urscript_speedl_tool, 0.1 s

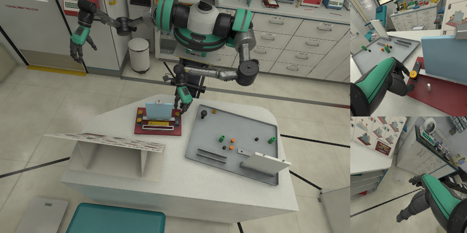R -406 647 795, 0 100 1, -45 1 -89, 96, tips 15 -12 123, 21 106 124, 4 106 125, -13 107 122, -28 104 102. L 81 814 580, -24 94 -25, -64 4 77, 12, tips 14 -28 124, 15 -66 125, 6 -43 75, -10 -40 66, -21 -39 59. Base. Camera 868, 7 83 55, 100 -8 0

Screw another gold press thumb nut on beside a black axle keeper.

speedl(in_tool([0.000, 0.000, 0.000, 0.00, 0.00, 0.00]), a=5) # right
rq_move(0) # right
set_thumb([0.000, 0.000, 0.000]) # right
set_index([0.000, 0.000, 0.000]) # right
set_middle([0.000, 0.000, 0.000]) # right
set_ring([0.000, 0.000, 0.000]) # right
set_little([0.000, 0.000, 0.000]) # right
speedl(in_tool([0.048, 0.003, 0.020, 0.00, 0.00, 0.00]), a=5) # left
rq_move(220) # left
set_thumb([0.000, 0.000, 0.000]) # left
set_index([0.000, 0.000, 0.000]) # left
set_middle([0.000, 0.000, 0.000]) # left
set_ring([0.000, 0.000, 0.000]) # left
set_little([0.000, 0.000, 0.000]) # left
set_base([0.000, 0.000, 0.00])
